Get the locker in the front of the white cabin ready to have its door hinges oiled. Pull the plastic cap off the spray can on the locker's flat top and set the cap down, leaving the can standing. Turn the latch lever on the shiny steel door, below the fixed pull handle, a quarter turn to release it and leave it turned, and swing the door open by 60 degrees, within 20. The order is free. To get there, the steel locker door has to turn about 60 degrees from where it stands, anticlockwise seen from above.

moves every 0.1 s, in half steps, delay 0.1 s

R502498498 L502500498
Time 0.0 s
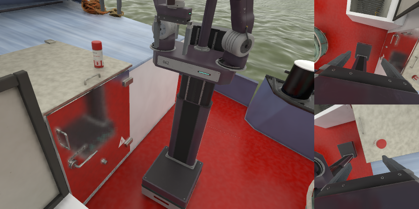C535 R440556554500600500413500549110e497493524 L520563430500600500413500549110e578493457

R502502498 L502502498
R502512498e500514500 L502512498e500514500
R502524498e500528500 L502526498e500528500
R502536498e500540500 L502536498e500538500
R502544498e500542500 L502546498e500542500
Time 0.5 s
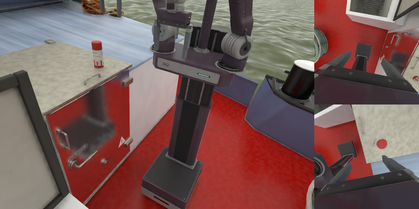C535 R440561554500600500413500549110e497498524 L520568430500600500413500549110e578498457

R502552498e500544500 L502552498e500544500
R502550498e500542500 L502550498e500544500
R502542498e500542500 L502544498e500542500
R502536498e500542500 L502538498e500542500
R502536498e500542500 L502538498e500542500
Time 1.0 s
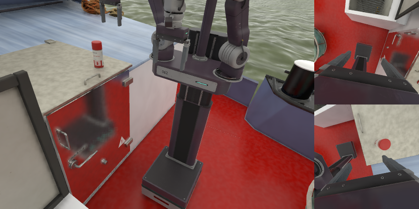C535 R440574554500600500413500549110e497510524 L520581430500600500413500549110e578510457

R502540498e500542500 L502540498e500542500
R502540498e500542500 L502542498e500542500
R502538498e500542500 L502540498e500542500
R502540498e500542500 L502540500e500542500
R502540498e500542500 L502540500e500542500
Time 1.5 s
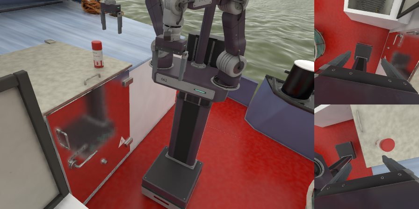C535 R440584554500600500413500549110e497519524 L520591430500600500413500549110e578519457

R502540498e500542500 L502542498e500542500
R502538498e500542500 L502540498e500542500
R502536498e498542500 L502536498e500542500
R502526498e498542502 L502526498e500542500
R502514498e498528502 L502514498e500526500
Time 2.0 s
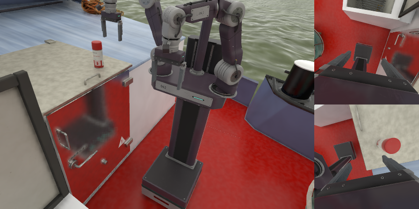C535 R440595554500600500413500549110e497532524 L520602430500600500413500549110e578532457

hold
hold
L502502498
hold
hold
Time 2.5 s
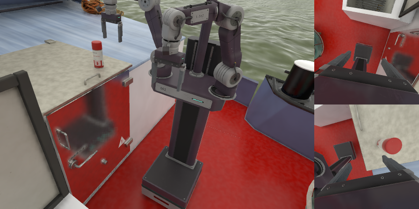C535 R440596554500600500413500549110e497533524 L520603430500600500413500549110e578533457

R508510515493500505500 L495502503501506506500
R511522534484502510500 L491502509502514514500
R511534548476502515500 L485500516501520520500
R505542549469502520500 L481500521500524524500
R495544546466504521500 L476500525500526526500
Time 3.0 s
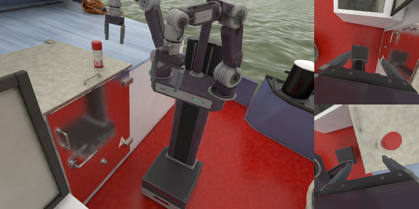C535 R442601561492599486413500550110e497534529 L517603433489599501419491558110e582532458

R486544536467504519500 L472500526500528526500
R478544527469502520500 L470500528502528527500
R473542520468502522500 L467500529502528527500
R469540516468502522500 L467498531502526529500
R468538511468502522500 L466496537502526529500
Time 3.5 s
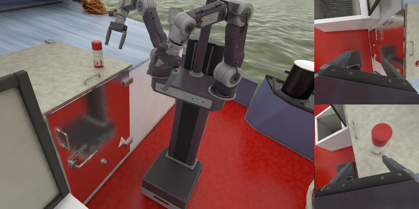C535 R436615571472585454414500552110e491546550 L508603442464593509444471578110e590530462

R468538511468502522500 L464494539500526528500
R466536509466504521500 L461494541500526528500
R467534507466502521500 L459494544502526527500
R467532507466502521500 L456494548502526529500
R467530507469502520500 L456494550500526528500
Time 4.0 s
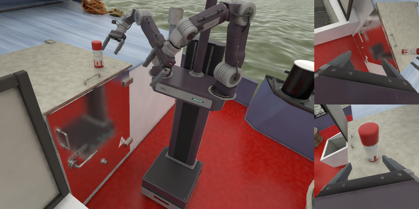C535 R426624574457560432415500553110e487566567 L497602455445581520473460588110e592530463

R471528506471502520500 L456492552500526528500
R479522503475502516500 L453490556500526528500
R486514500482502511500 L453492558500526528500
L450492561501526531500
L450490563501526531500
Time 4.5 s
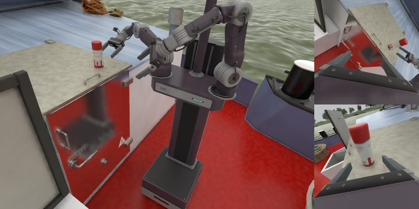C535 R421630575451540423416500554110e484584574 L485600471433566534505459591110e587530463

R501498496 L447488567499526530500
L447488571499526530500
L444490575499526530500
L442490578501524533500
L441488580501524533500
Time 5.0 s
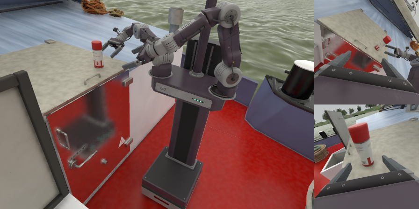C535 R421630575450541423416500554110e485584574 L470598490427547549536466587110e574534463

L443490582499524532500
L443490584499524532500
R503498496 L440492588499524532500
L440494590501522535500
L442496590501522535500
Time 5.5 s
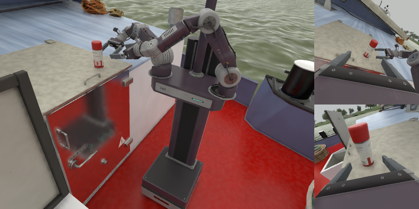C535 R421630576450541423416500554110e485584574 L454596514428528564562481577110e557543468

L446500589499520532500
L453502586499518532500
L463502569500514526500
L477502547501510518500
L490500523502506510500
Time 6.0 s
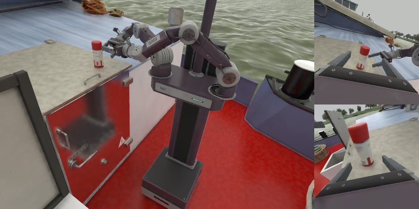C535 R421630576450541423416500554110e485584574 L442597534434512574574499567110e543558475

L499498506
L502498498
hold
hold
hold
R501498494 L501498496
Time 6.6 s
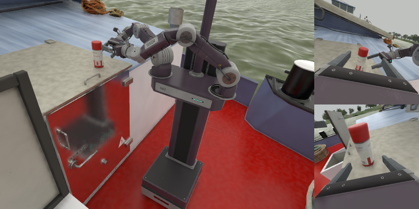C535 R421630576451541423416500554110e485584574 L442597535434510575575500566110e542559475

R503498492 L501498494
R503496492
hold
L503498496
hold
R498502488
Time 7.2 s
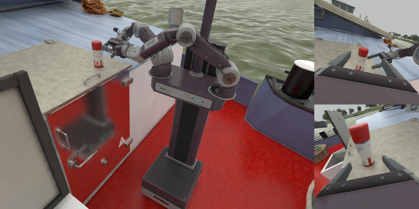C535 R421629575450541423416500554110e485583574 L442597535434510575575500566110e542559475

R488508474
R476514456
R467520440
R465522436
R470520445500500500500
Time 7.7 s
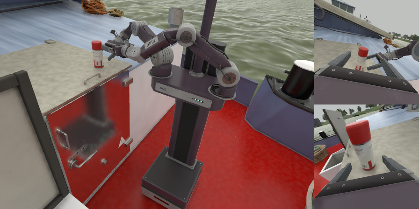C535 R416633567450540423416500554110e482578570 L442597535434510575575500566110e542559475

R476516456
R483514465
R487510476
R494504487
hold
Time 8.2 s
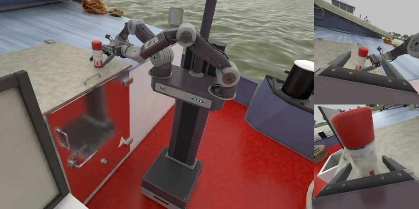C535 R410638556450540423416500554110e477576566 L442597535434510575575500566110e542559475

hold
R503498496500500500460
R503498496500500500460
R501498496500500500460
R501498496500500500460
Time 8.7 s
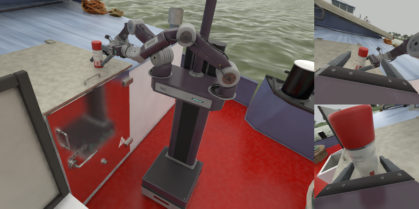C535 R410638556450540423416500554070e477576566 L442597535434510575575500566110e542559475

R501498496500500500460
R503498496500500500460
R502498498500500500490
R502498498500500500490
R500498498500500500490
hold
R503498496
hold
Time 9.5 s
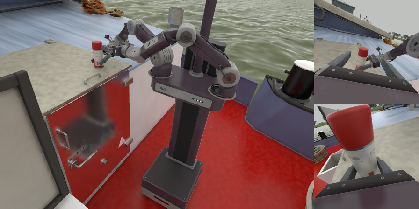C535 R409638556451540423416500554065e477576566 L442597535434510575575500566110e542559475

hold
hold
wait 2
R510478489500496500500
R524458477500490500500
R547458455502478500500
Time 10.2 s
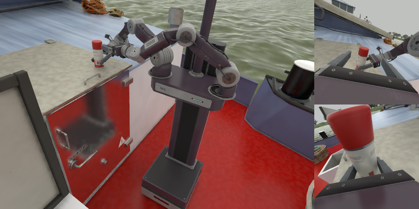C535 R411634555453540421414500552065e478572565 L442597535434510575575500566110e542559475

R570468436500468500500
R579478429500464500500
R579482433500464500500
R565486445498468500500
R546490460498476500500
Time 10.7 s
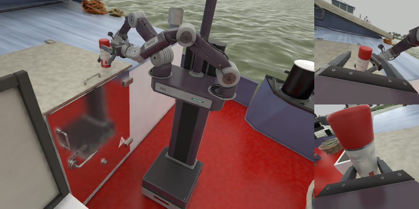C535 R430628539477540412403500525065e479563559 L442597535434510575575500566110e542559475

R525494480
hold
R503496496
hold
L500498500
L486500512
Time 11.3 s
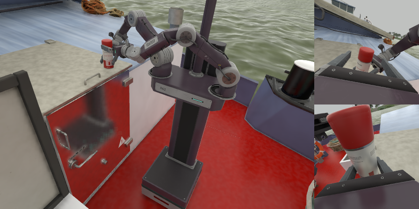C535 R433628536482540410402500520065e479562558 L442597535434510575575500566110e542559475

L471504528
L464506539
L461504541
R502498498 L468502536
L478502527
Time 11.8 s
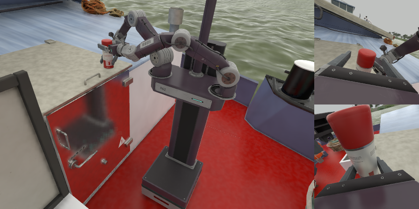C535 R432628536481540410402500520065e479562558 L433599544435510575575500566110e536570480

L483500518
L488500512
L495500505
hold
hold
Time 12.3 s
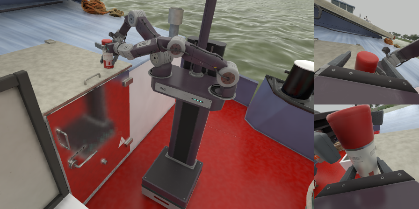C535 R433628536481540410402500520065e479562558 L429599548434510575575500566110e534576482

L503498496500500500460
L503498496500500500460
L502498498500500500460
L502498498500500500460
L505498497500500500460
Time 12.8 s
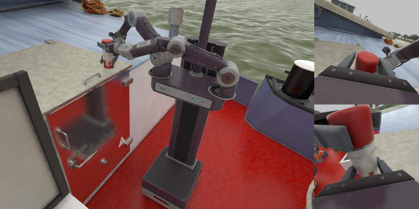C535 R433628536481540410402500520065e479562558 L429599549434511575575500566070e534576483

L505500497500500500460
L505498497500500500490
L505500497500500500490
L505498497500500500490
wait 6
L507500495
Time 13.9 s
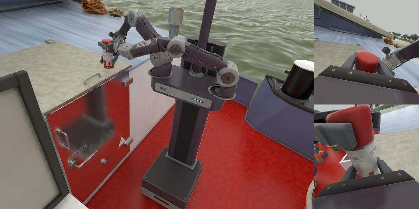C535 R433628536481540410402500520065e479562559 L429599549434510575575500566064e534576483

hold
hold
hold
L507488497
L507476497
L507460497
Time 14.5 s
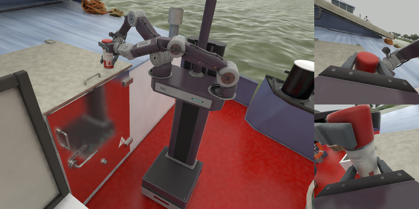C535 R433628536481540410402500520065e479562558 L429598549434510575575500566064e535575483

L505460495500500500500
L503454494
L503456496
L503472496
L505488497
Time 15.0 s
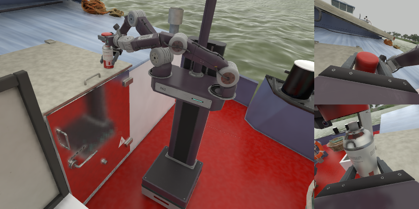C535 R433628536481540410402500520065e479562559 L429588548434511575575500566064e536572482

hold
hold
R486500510500506500500 L498506471502498500500
R468504525500514500500 L492516444502496500500
R450508539500524500500 L484540429500492500500
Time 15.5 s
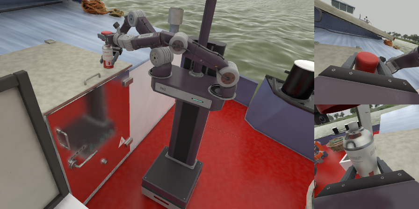C535 R431628537480540410402500522065e479563559 L429587547434510574575500567064e536571481

R438512549502530500500 L475566423500486500500
R433514557502532500500 L471580423500484500500
R435512555500532500500 L469584425500482500500
R447516545500528500500 L469586426500482500500
R463520533502522502500 L471584427500482500500
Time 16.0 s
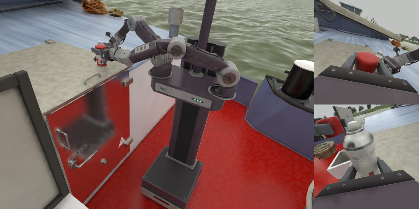C535 R414632552457540419412501547065e477572564 L421607526425510565565500576064e532579474

R477524521502514502500 L473580427500482500500
R491524509 L474576431500482500500
R498514502 L478562444500486500500
R500504500500502500500 L486542459500490500500
R502498498 L495520477500494500500
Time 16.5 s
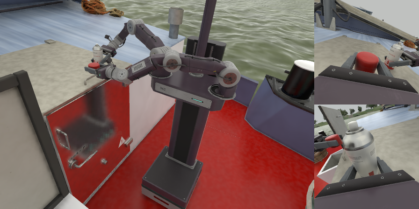C535 R409638556451540423416500554065e477576566 L414625510417510555555500583064e529591470

L501506492
hold
hold
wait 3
L502498500
hold
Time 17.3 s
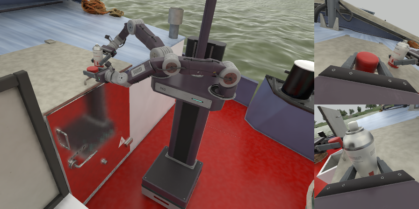C535 R409638556450540423416500554065e477576566 L413628508416510553553500585064e528594469

hold
L504498499
hold
R502500498500500500540
R502500498500500500540
R502500498502500500540
R501498496502500500512
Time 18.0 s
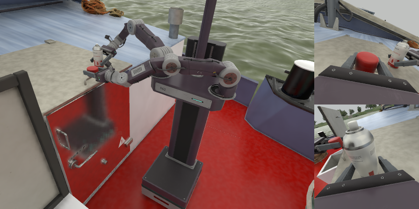C535 R410638556450540423416500554098e477576566 L413628508416510553553500585064e528594470

hold
hold
R509492509
R520482527
R533472548
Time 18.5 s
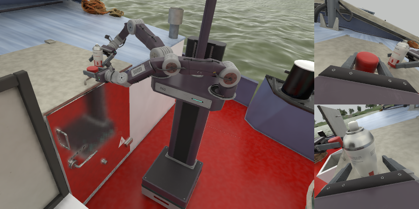C535 R410637557450540423416500554110e477576566 L413628508416510553553500585064e528594470

R547462566
R545448563502502502500
R531428547508504503500
R515412520517506505500
R501402490523510506500
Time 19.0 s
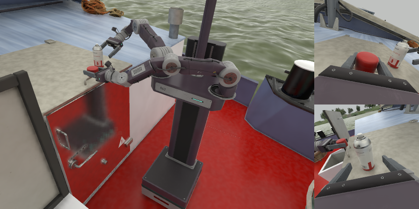C535 R420623573448543426417496556110e486570569 L413628508416510553553500585064e529594470

R493404465528510504500 L503498494
R490416446533510499500
R491436428533508493500
R493458412532506487500
R497478402531502482478
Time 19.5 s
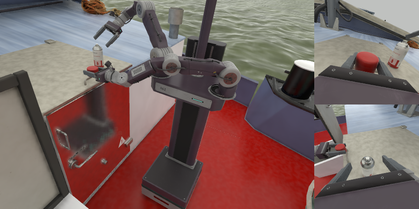C535 R417602561443562446422481560110e494541544 L413628508416510553553500585064e528594470

R499496399530500478500
R501512397526500476500
R505520398522500475500
R507526398520498473500
R509530398519498470500
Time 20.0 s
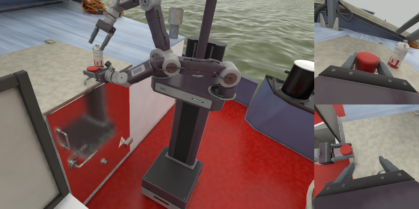C535 R417604534458583464419483556088e499532524 L413628508416510553553500585064e528594470

R511532399517498468500
R515534401517496468500
R511544411514496472500
R505562428509498479500
R500570449504500488500
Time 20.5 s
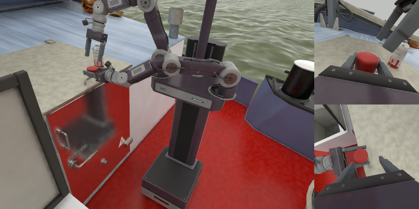C535 R419615509483596478415497552088e491534515 L413628508415510552553500585064e528594470

R498568471
R496556485
R497544491
R499530494500500500500
hold
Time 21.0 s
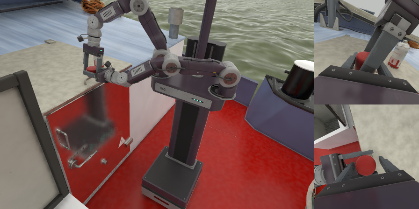C535 R418631502487597479415500553088e484537514 L413628508416510553553500585064e528594470

hold
R504498501
R504498501500500500460
R502498500500500500460
R502498500500500500460
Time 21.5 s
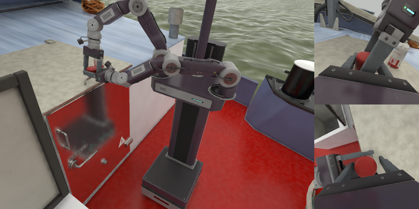C535 R418632502487597479415500553088e484538514 L413628508416510553553500585064e528594470

hold
R502498498
hold
R502498498500500500460
R500498502500500502490
R500498502500500502490
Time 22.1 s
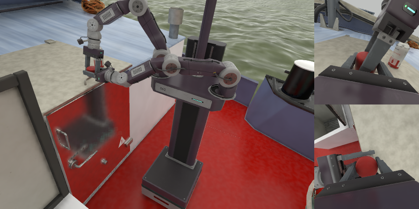C535 R418632502488597479415501553064e484538514 L412628508416510553553500585064e528594470

R500498502500500502490
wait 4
L504498501500500500500
hold
hold
hold
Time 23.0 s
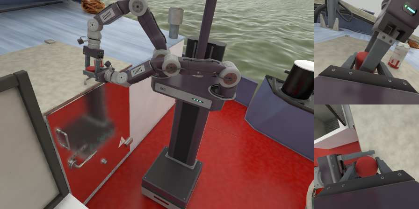C535 R418632502487597479415500552064e484538514 L412628508415510553553500585064e528595470

L504498499500500500524
hold
hold
hold
L509498497
L518498491
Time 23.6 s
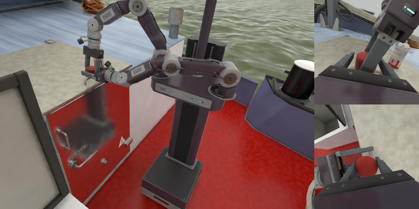C535 R418632502487597479415500552064e484537514 L413628508415510553553500585088e529594470

R495498503 L529496482
R478496511 L542494476
R456492512 L553492472
R436486496 L560490467
R425486476 L558490466
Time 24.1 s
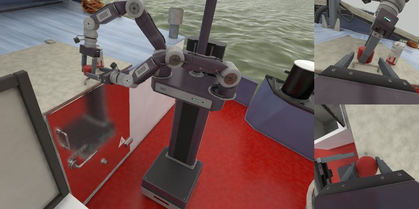C535 R411631504487597479415500552064e480540515 L422627502415510552552501585088e530583467

R423500458 L547492471
R431522449 L534494479
R451542452 L518496491
R469550461
R489546476 L504498503500500500500
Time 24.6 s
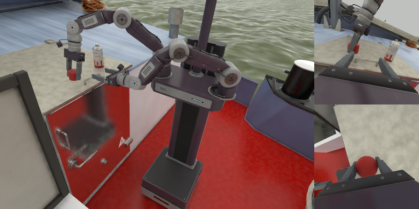C535 R393636493488597479415500552064e465553510 L431625496415510552553500585088e534573463

R500538488
R505532495
R506526499
hold
R504502501
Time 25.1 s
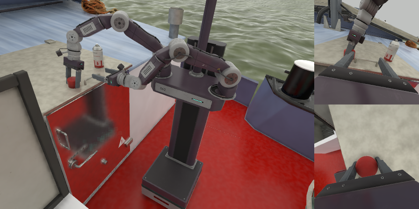C535 R393646490487597479415500553064e461557509 L431625497415510552552500585088e534573463

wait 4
L502500500
L502500502
hold
hold
hold
R502498500
hold
hold
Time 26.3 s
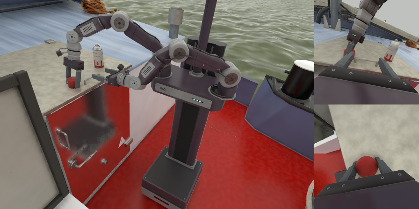C535 R392646490487597479415500552064e461557509 L431626497415510552552500585088e534574463

hold
R504498501500500500524
hold
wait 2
R504492501 L507498495
R505474505 L517500478
